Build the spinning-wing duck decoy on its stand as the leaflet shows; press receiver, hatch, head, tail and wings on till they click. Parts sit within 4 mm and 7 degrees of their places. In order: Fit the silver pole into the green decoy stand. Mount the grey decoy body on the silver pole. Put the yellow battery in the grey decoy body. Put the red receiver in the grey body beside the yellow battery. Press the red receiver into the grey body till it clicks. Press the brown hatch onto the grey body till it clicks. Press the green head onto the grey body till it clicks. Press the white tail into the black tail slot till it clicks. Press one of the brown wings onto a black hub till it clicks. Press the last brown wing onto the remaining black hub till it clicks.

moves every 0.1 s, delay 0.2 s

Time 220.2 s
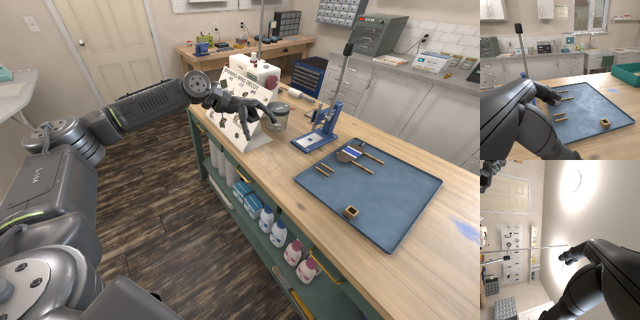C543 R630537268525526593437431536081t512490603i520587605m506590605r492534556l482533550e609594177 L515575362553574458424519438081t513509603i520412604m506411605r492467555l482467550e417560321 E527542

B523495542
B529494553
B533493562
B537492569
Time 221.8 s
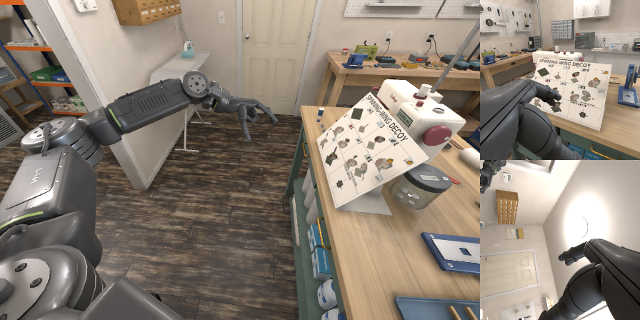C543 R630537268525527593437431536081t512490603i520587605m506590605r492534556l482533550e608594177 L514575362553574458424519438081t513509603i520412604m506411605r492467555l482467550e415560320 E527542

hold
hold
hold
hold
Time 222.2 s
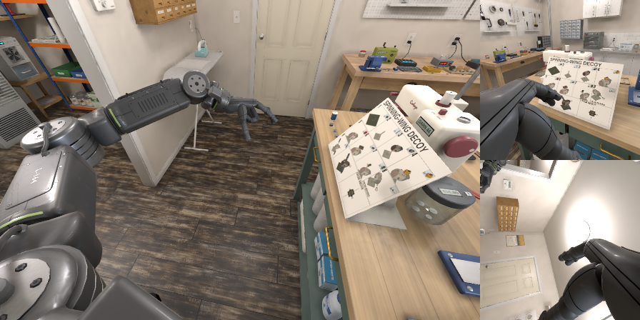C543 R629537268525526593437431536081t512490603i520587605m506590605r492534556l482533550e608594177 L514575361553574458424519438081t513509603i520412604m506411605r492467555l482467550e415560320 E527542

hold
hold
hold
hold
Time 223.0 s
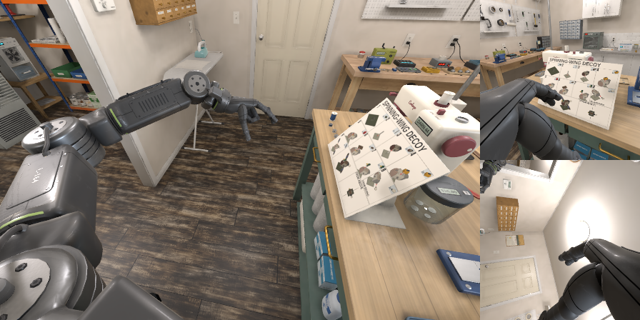C543 R630537268525526593437431536081t512490603i520587605m506590605r492534556l482533550e609594177 L515575362553574458424519438081t513509603i520412604m506411605r492467555l482467550e416560321 E527542

E423497
E391495
E365494
E349493
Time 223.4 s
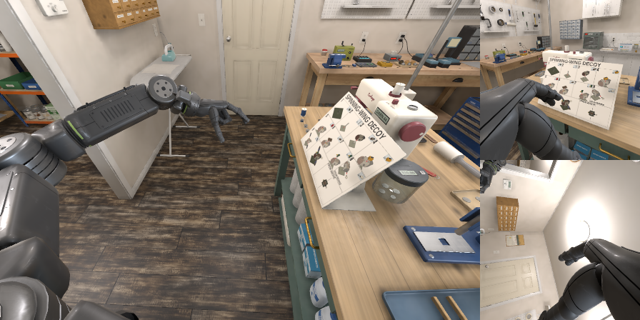C542 R615537300500526596430431519081t512490603i520587605m506590605r492534556l482533550e618594206 L480575361562574472442519421081t513509603i520412604m506411605r492467555l482467550e395560296 E512542

E343493
E350493
E367494
E393495
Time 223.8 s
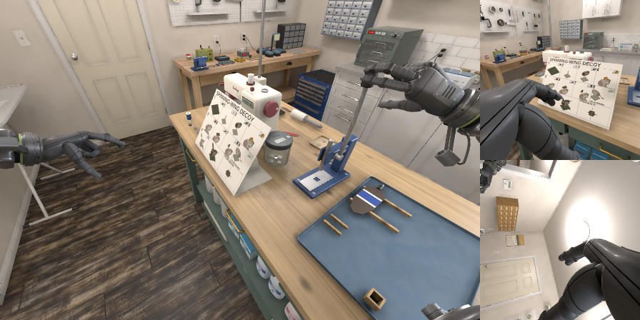C541 R549538354443526577432431473081t512490603i520587605m506590605r492534556l482533550e607595281 L404576322566574515501519402081t513509603i520412604m506411605r492467555l482467550e374561219 E475540

E428497
hold
hold
hold
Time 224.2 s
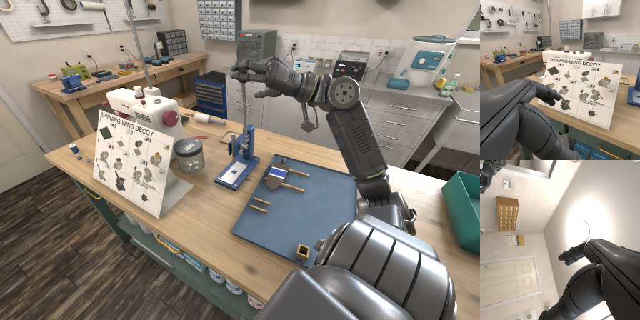C540 R499538363418526551447431450081t512490603i520587605m506590605r492534556l482533550e580595316 L376576280556574538537519409081t513509603i520412604m506411605r492467555l482467550e386561174 E454539

hold
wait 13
R508519512495503495500t500502501i500499500m500497500
R515539525490506489500
R522556537485510484500
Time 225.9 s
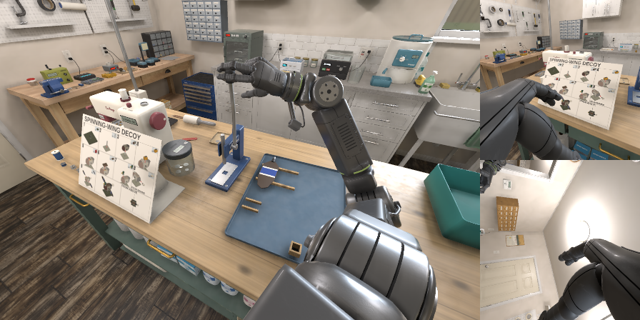C540 R497538363417527549448431450081t512490603i520587605m506590605r492534556l482533550e579595317 L375577278555574539539519410081t513509603i520412604m506411605r492467555l482467550e387561171 E453539

R525563540483511482500e515495488
R526565541482512481500
R527567541482512480500
R527567540482513480500
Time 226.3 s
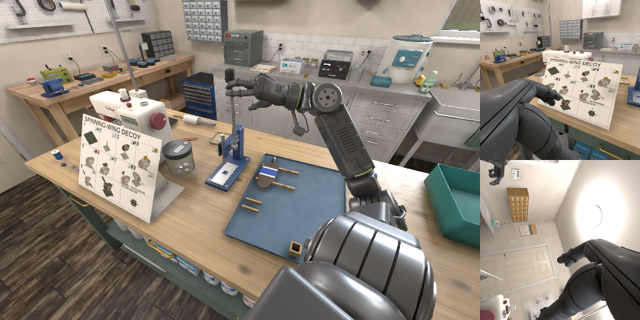C540 R503555374427546551434434465081t512492604i520583606m506587605r492534556l482533550e582595313 L375577278555574539539519410081t513509603i520412604m506411605r492467555l482467550e387561171 E453539

R528568540482513480500e511483501
R528568538482514480500
R528569538482514479500
R529569536482515479500
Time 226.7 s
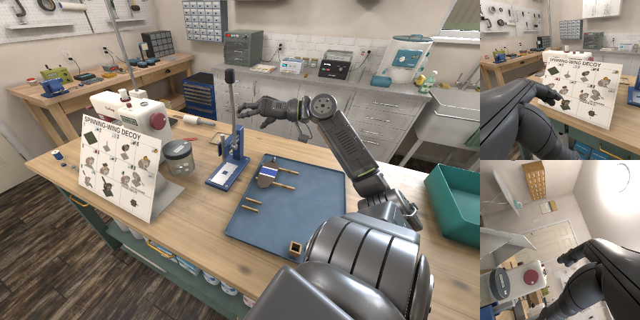C540 R511577386446569548418444487080t512492604i520583606m505587605r492534556l482533550e585591313 L375577278555574539539519410081t513509603i520412604m506411605r492467555l482467550e387561171 E453539

R529569535483515479500
R530570534483516479500e499473517
R529571532484516479500e495470522
R529572530484516479500e491467524
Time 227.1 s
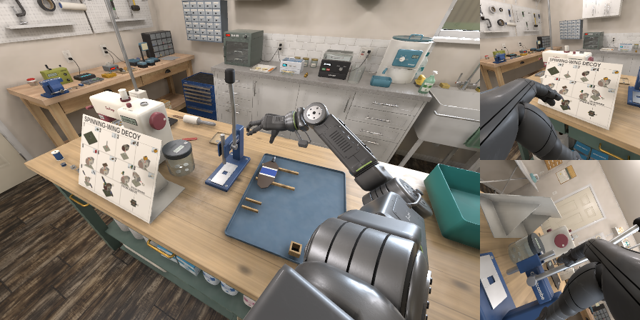C540 R521599398469587539408463509080t512492604i520583606m506587605r492534556l482533550e586585316 L375577278555574539539519410081t513509603i520412604m506411605r492467555l482467550e387561171 E453539

R529571528485516479500
R527562524488515481500
R524549519491513484500
R517531512495509489500
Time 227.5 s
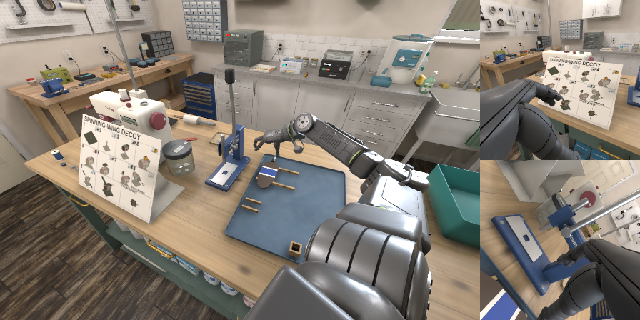C540 R529623407494597525405487528080t512492604i520583606m506587605r492534556l482533550e582576324 L375576278555574539539519410081t513509603i520412604m506411605r492467555l482467550e387561171 E453539

R510515505
hold
hold
hold
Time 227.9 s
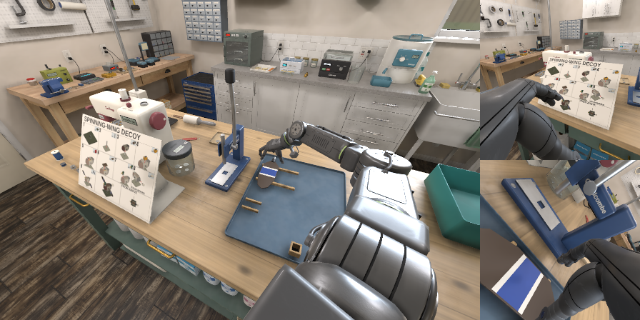C540 R535633410507598519407500538080t512492604i520583606m506587605r492534556l482533550e579576327 L375577278555574539539519410081t513509603i520412604m506411605r492467555l482467550e387561171 E453539

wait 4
R499498498
hold
hold
R500499498
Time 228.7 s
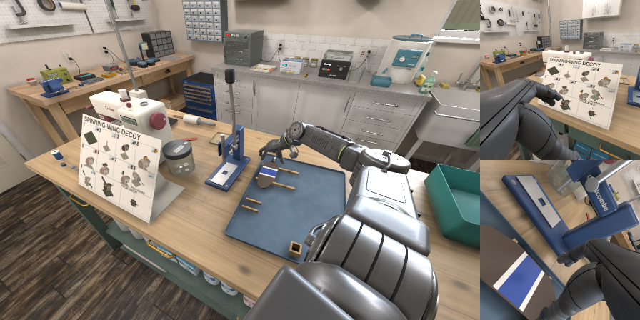C540 R535633411508598519407500538080t512492604i520583606m506587605r492534556l482533550e579576327 L375577278555574539539519410081t513509603i520412604m506411605r492467555l482467550e387561171 E453539

hold
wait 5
R499512497
R497524497500501500500
R497532497
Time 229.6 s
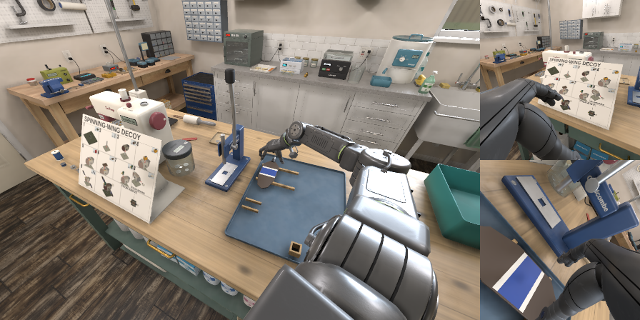C540 R535633410508598519407500538080t512492604i520583606m506587605r492534556l482533550e579576327 L375577278555574539539519410081t513509603i520412604m506411605r492467555l482467550e387561171 E453539

R498531498
R499527498
R500521499
R500514499
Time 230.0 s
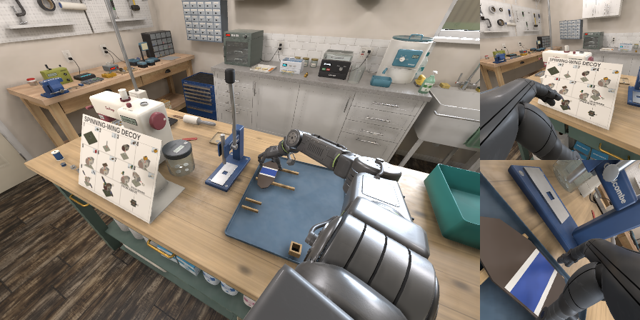C540 R534643410508598519408500539080t512492604i520583606m506587605r492534556l482533550e576583327 L375577278555574539539519410081t513509603i520412604m506411605r492467555l482467550e387561171 E453539

hold
hold
hold
Ri500504499
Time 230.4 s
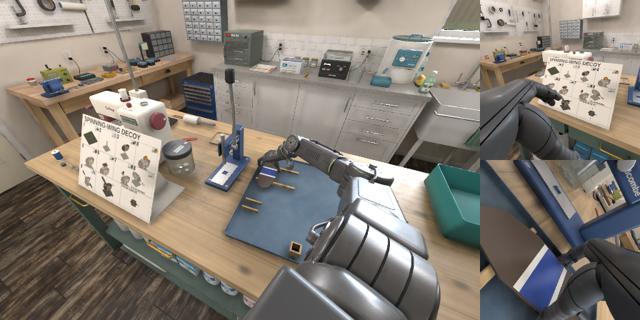C540 R534647410508598519408500539080t512492604i520583606m506587605r492534556l482533550e574585327 L375577278555574539539519410081t513509603i520412604m506411605r492467555l482467550e387561171 E453539

Ri500505498
Ri500503499
hold
hold
hold
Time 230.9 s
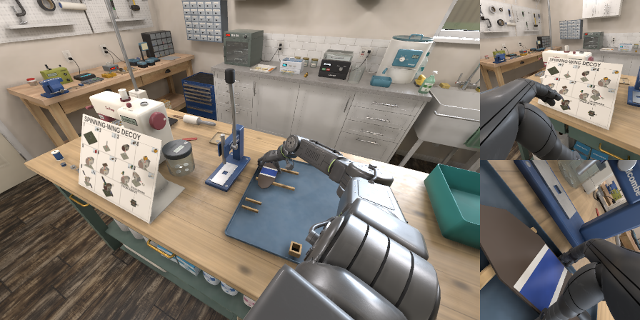C540 R534647410508598519408500539081t512492604i519584606m506587605r492534556l482533550e574585327 L375577278555574539539519410081t513509603i520412604m506411605r492467555l482467550e387561171 E453539

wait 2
R501500498t500503500m500498500
R502500498t500507500i500498499m500494500
Ri500498499
Rt500506500i501501499m500494500
Rt500501501i501505499m500494501
hold
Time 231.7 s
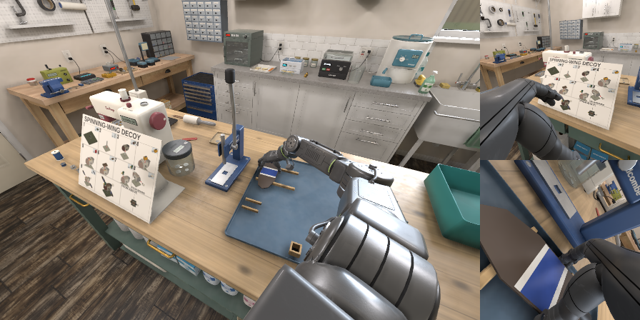C540 R534647410508598519408500539073t512496604i519582606m505582605r492534556l482533550e574585326 L375577278555574539539519410081t513509603i520412604m506411605r492467555l482467550e387561171 E453539

Rt500513501i500499500m500496500r500500499l500500499
Rt501526500i499493501m500492499r500500497l500500498
Rt502535497i499488502m500487498
Rt501531498m500485499l501500498
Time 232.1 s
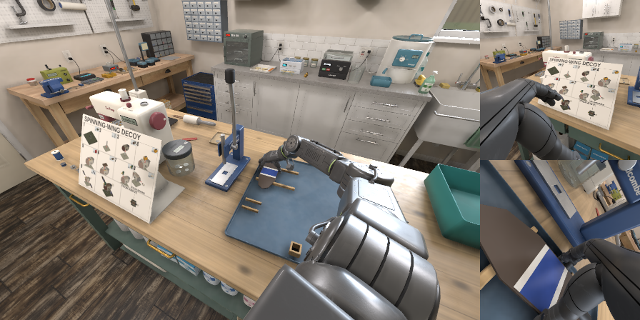C540 R535647410508598519408500539071t513498605i520583606m505580605r492534555l482533550e574585327 L375577278555574539539519410081t513509603i520412604m506411605r492467555l482467550e387561171 E453539

Rr500500498l501501498
Rr500500498
Rr500500498l500500498
hold
Rr500500498l500500498
hold
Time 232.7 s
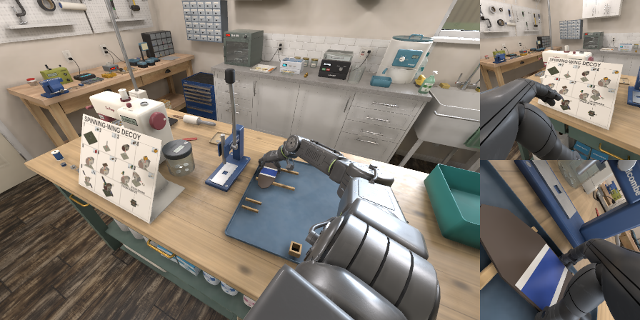C540 R535647410508598519408500539069t512499605i519582606m506580605r492534550l482533545e574585327 L375577278555574539539519410081t513509603i520412604m506411605r492467555l482467550e387561171 E453539

hold
Rm499485499r500501498l500501498
hold
hold
hold
R501500499i500490502r499501499
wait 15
Li499500500m499500500r500500501
Lt500501500i499499500r499501510l501501503
Li498499500m498500500r498494530l501501519
Lm498499500r497466545l498482538
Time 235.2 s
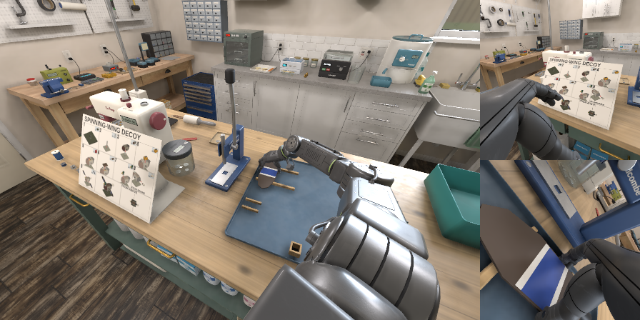C540 R535647410508598519408500539069t512499605i519582606m505580605r491535547l482535543e574585327 L375577278555574539539519410081t513509603i520412604m505411605r492467556l482467550e387561171 E453539

Lr497446536l493452535
Li499500500r498454518l493448518
Lr501473502l495462498
Rt500530498r500501500 Lr501488498l500488495
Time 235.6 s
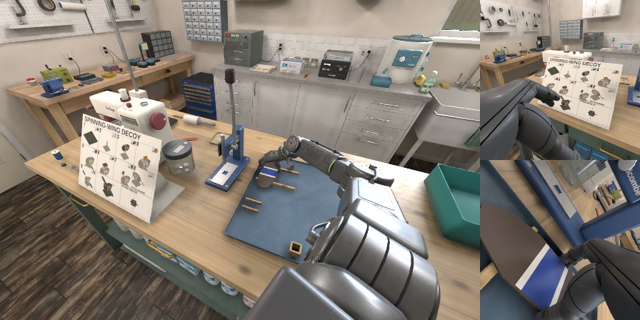C540 R535647410508598519408500539069t512499605i519582606m505580605r491535547l482535543e574585327 L375577278555574539539519410081t513510603i518411604m503410605r488429604l478438593e387561171 E453539

R501498499 L503499500500501501500t500494501i500502501m500502500r501498498l501503501
R501490499 L520496507503507509500t500488501i500507501m500508500r501506499l501508504
R501478499500501500500 L542492515507515519500t500485501i500512501m500512500r500511500l500506503
R499465497 L560488521510521527500t500487500i500512500m500512500r500512500l500509502
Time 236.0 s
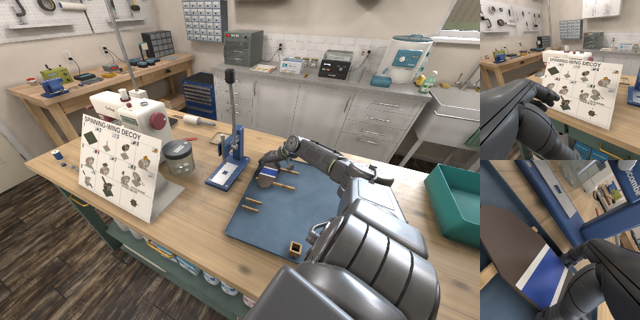C540 R535647410508598519408500539069t512499604i519582606m505580605r491536547l482535543e575585327 L375577278555574539538519409081t513507604i518412605m503411605r489413602l477419589e387561172 E453539

R496455494498501502500 L570486523513524531500t500488500i500511500m500512500r500512500l500512501
R486453481491501506500e515463501 L572486522515525532500t500487500i500511500m500512500r500511500l500512500e496496518
R473455466484502511500e514463501 L572487522516525532500t500492500i500512500m500512500r500512500l500510500
R463460454480502514500e515475494 L571488521517525532500t500495500i500512500m500512500r500511500l500504500
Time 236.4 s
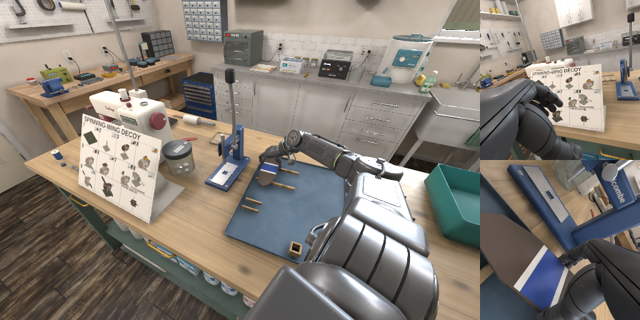C540 R534637409507598518408500540069t511499604i520582606m505580605r491536547l482535543e579577326 L392574284541584536511535407051t513491605i518427605m503427605r490428602l477432592e386561175 E453539

R456465446479503517500e514494490 L571489520518525532500t500497500i500505500m500505500r500505500l500503500
R454468442480503518500e514510485 L570489519519525532500t500497500i500505500m500505500r500504500
R454470441482504519500e514519481 L569490519519525531500t500497500
R454471442484504520500e513522480 L567490518520525531500m500502500
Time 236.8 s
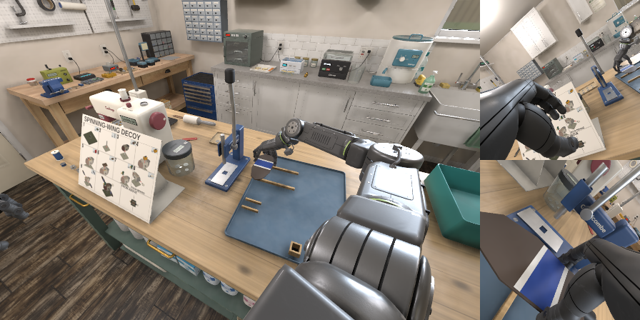C540 R523625396494600499410495543069t511499604i520582606m505580605r491536547l482535543e583572324 L413570292522588543473548416032t513484605i518439606m503438605r490439602l477439592e385559183 E453539

R452471443485505521500e511522481 L566491517521524530500t500489498i500506499m500504499
R450472445487506521500t503530498i500490502e508521483 L564493517522523530500t500498500i500500499m500501500
R448472446488506522500e506517486 L562494516522523531500i500499500
R446472447488506522500e503514490 L559495516522522531500
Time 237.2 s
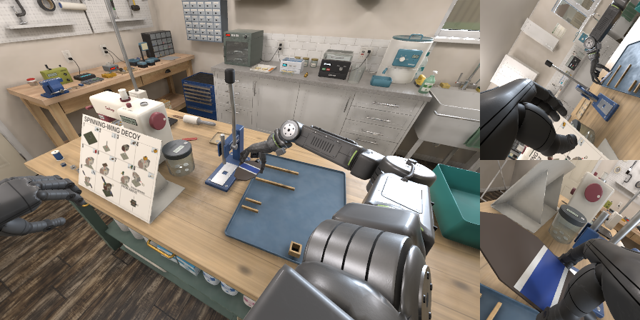C540 R507617379473595484414484548069t511499604i520582606m505580605r491536547l482535543e587578318 L433567298506582557437548439022t513477604i518444605m503442605r490441602l477439592e384557196 E453539

R445473448488506522500 L556496516523521531500m500499500
R443472450488506521500 L552498516523520531500
R442472451489506521500 L546500515523518530500
R441472451488506521500e492486515 L533500511518513523500
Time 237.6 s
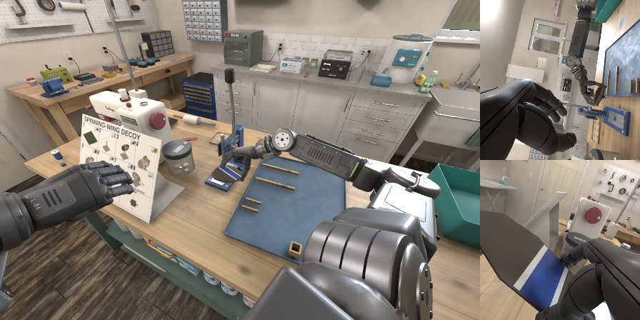C540 R490608363453584475422473557069t512499605i520582607m505580605r491536547l482535543e588581316 L450566305496566575412533466025t513479605i518441605m503442605r490441602l477439592e386555209 E453539

R441472452488506521500e487472524
R443473452487505521500e481491522 L508499501505504506500
R445473453487504521500e473536509
R457477462490502517500
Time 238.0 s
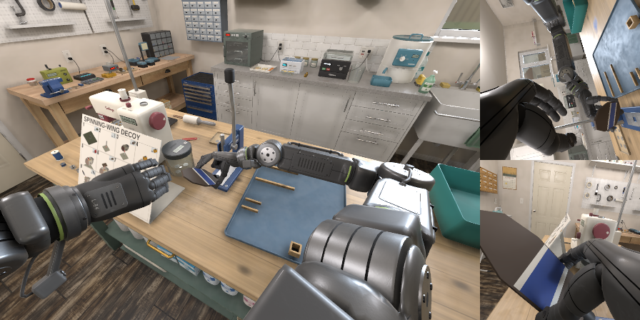C540 R471600349435570470433466566069t512499605i520582607m505580605r491536547l482535543e584576322 L460565309493551586403516483026t513479605i518441605m503441605r490441602l477439592e388555216 E453539

R472483475
hold
hold
hold
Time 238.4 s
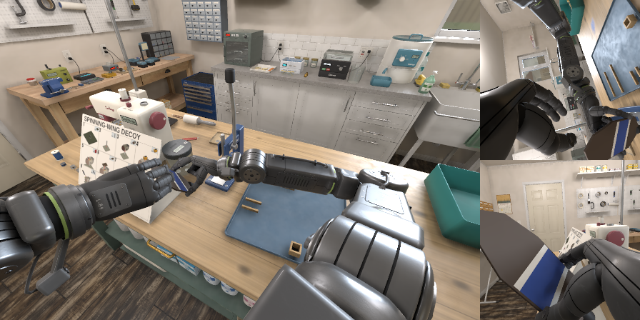C540 R459594339424555465440462571069t512499605i520582607m505580605r491536547l482535543e578589322 L461565309494550586402515485026t513479605i518441605m503441605r490441602l477439592e389554217 E453539

hold
hold
hold
L500500498
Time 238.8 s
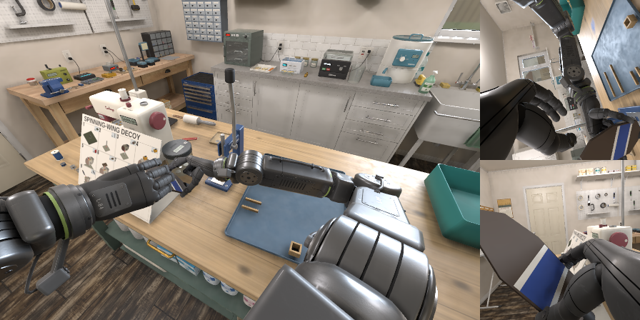C540 R458593338423554465441462571069t512499605i520582607m505580605r491536547l482535543e578589321 L461565309494550586402515485026t513479605i518441605m503441605r490441602l477439592e389554217 E453539

L499500497
hold
hold
L500500497
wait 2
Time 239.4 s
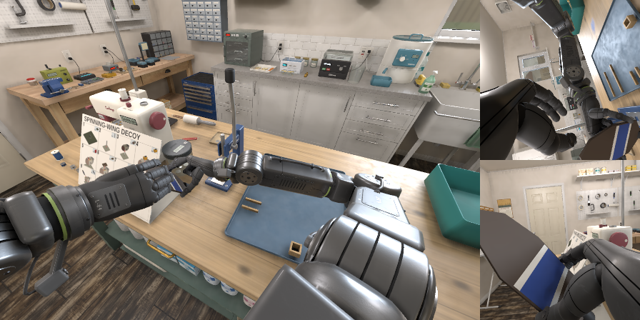C540 R458593338423554465441462571069t512499605i520582607m505580605r491536547l482535543e578589321 L461565309494550586402515484026t513479605i518441605m503441605r490441602l477439592e388554216 E453539

L495509506502501497500
L490518515504501494500
Rt503530498i498490502m500484499 L487525525505501494500
L488526530504501495500
L490525533
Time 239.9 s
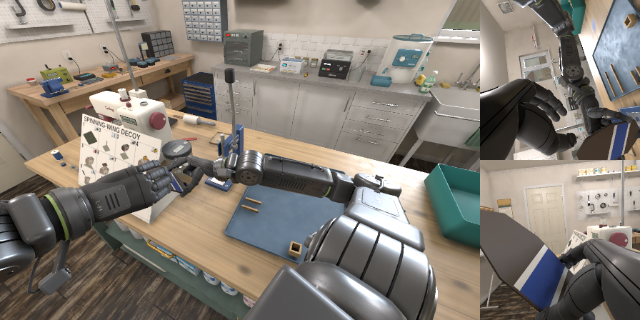C540 R458593338423554465441462571069t512499605i520582607m505580605r491536547l482535543e578590322 L459568312496549587403519486026t513479605i518441605m503441605r490441602l477439592e388558216 E453539

L492524534
L494521531
L495518526
Rt500530498i500490502 L496512517
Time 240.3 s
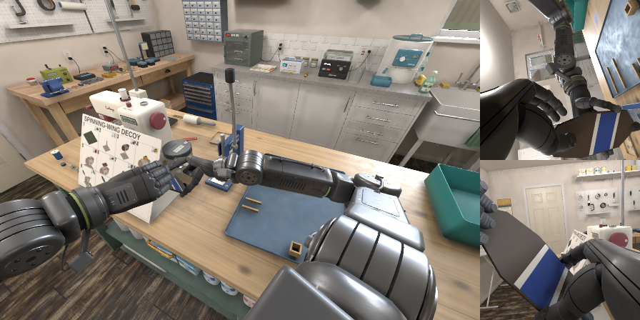C540 R458593338423554465441462571069t513499605i519582606m505580605r491536547l482535543e578590321 L456576322499546589403522487026t513479605i518441605m503441605r490441602l477439592e391560222 E453539

hold
hold
hold
hold
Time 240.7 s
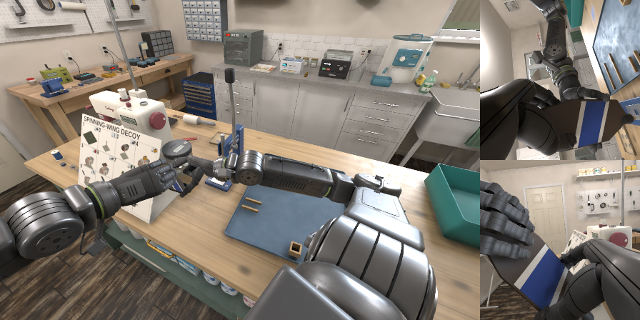C540 R458593338423554465441462571069t512499605i519582606m505580605r491536547l482535543e578590321 L455580328499546589403522487026t513479605i518441605m503441605r490441602l477439592e392559225 E453539

hold
hold
L501499498
L502499498
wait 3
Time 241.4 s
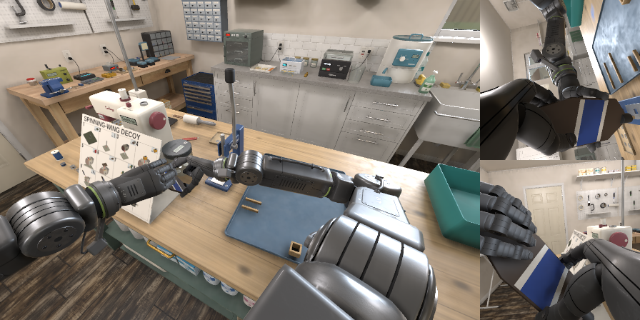C540 R458593338423554465441462571069t512499605i519582606m505580605r491536547l482535543e578589321 L455580328498546589403522487026t513479605i518441605m503441605r490441602l477439592e392559225 E453539

hold
Lt500495500i500505500m500505500r500506500l500505500
hold
Lt500495500i500505500m500505500r500506500l500505500
Lt500495500i500505500m500505500r500506500l500506500
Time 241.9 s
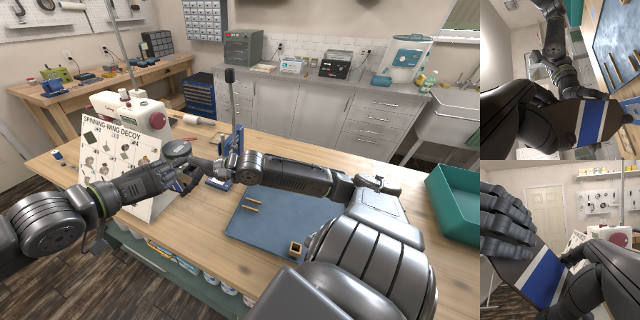C540 R458593338423554465441462571069t512499605i519582606m505580605r491536547l482535543e578589321 L455580328498546589403522487019t513476605i518445605m503445605r490445602l476443592e392559225 E453539

Lt500496500i500505500m500505500r500506500l500506500
Rt500530498i501490502 Lt500495500i500505500m500505500r500506500l501506500
Lt500495500i500506500m500505500r500506500l501506500
Lt500495500i500506500m500505500r500506500l500506500
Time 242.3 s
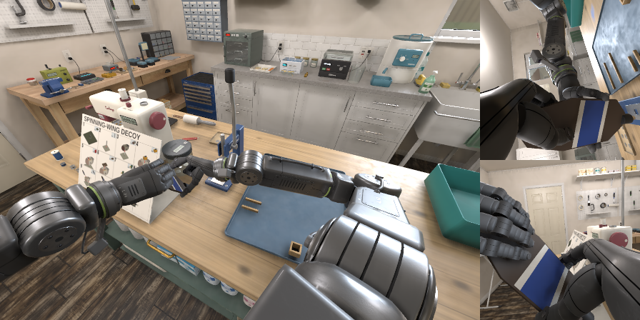C540 R458593338423554465441462571069t512499605i519582607m505580605r491536547l482535543e578589321 L455580328498546589403522487008t513471605i518451606m503450605r490452603l476450592e392559225 E453539

Lt499498500i500504500m500505500l500505500
Lt500498499i500503499m500501500r500504499l500505500
Lt502477489i499514494m500505497
Lt506459472i498524486m501510493
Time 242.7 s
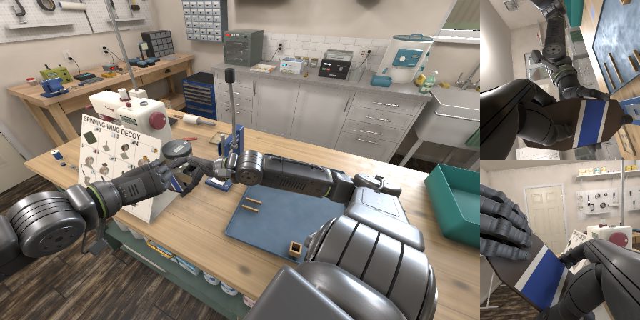C540 R458593338423554465441462571069t511499604i520582607m505580605r491536547l482535543e578590321 L455580328499546589403522487003t513470605i518453606m503456606r489458602l477456592e392559225 E453539

Lt509452458i497532479m501513491r500501500
Rt503529498i499490502 Lt508456461i497533478
Lm500514492
Lt506458463i497534478
